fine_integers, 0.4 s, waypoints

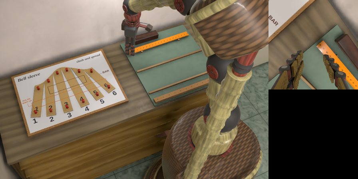R 618 -84 102, 3 -3 -100, 58 -82 5, 49. Base. Camera -182 636 1291, 42 -39 -82, -66 -75 3
61838,-8389,10232,29549,9367,317,4910,0,0,0

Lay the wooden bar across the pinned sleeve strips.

65775,-19814,10150,26140,16161,692,4911,13,4,1
